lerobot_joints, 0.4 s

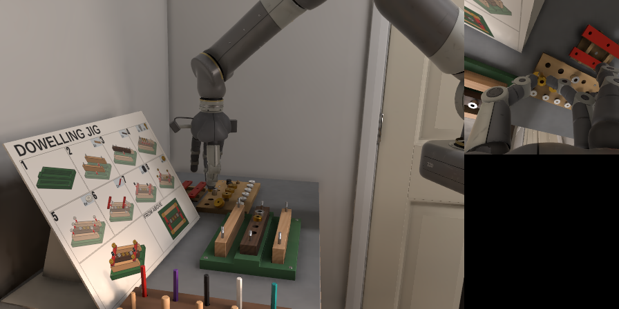R joints -1 47 -41 90 17 62 23, 601 -289 953, 1 -6 -100, 0 -100 6, 12, tips 0 -19 175, 30 100 174, 0 17 177, -30 106 172. Torso joints 798. Base. Camera 743 673 1243, -20 -95 -23, -98 20 2
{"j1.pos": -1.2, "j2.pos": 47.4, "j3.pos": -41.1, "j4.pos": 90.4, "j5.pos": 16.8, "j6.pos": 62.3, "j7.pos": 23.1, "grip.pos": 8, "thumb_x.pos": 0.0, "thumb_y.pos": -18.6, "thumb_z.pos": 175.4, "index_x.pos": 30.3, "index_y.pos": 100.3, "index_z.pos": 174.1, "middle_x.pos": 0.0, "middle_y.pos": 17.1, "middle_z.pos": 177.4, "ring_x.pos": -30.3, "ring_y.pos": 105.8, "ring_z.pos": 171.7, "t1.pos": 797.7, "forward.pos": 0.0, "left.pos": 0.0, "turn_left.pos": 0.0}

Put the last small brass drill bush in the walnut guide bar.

{"j1.pos": -6.5, "j2.pos": 37.8, "j3.pos": -36.1, "j4.pos": 101.8, "j5.pos": 12.2, "j6.pos": 54.8, "j7.pos": 8.8, "grip.pos": 0, "thumb_x.pos": 0.0, "thumb_y.pos": -9.9, "thumb_z.pos": 172.4, "index_x.pos": 30.3, "index_y.pos": 97.5, "index_z.pos": 175.7, "middle_x.pos": 0.0, "middle_y.pos": 3.3, "middle_z.pos": 172.4, "ring_x.pos": -30.3, "ring_y.pos": 108.0, "ring_z.pos": 170.6, "t1.pos": 797.7, "forward.pos": 0.2, "left.pos": 0.0, "turn_left.pos": 0.0}
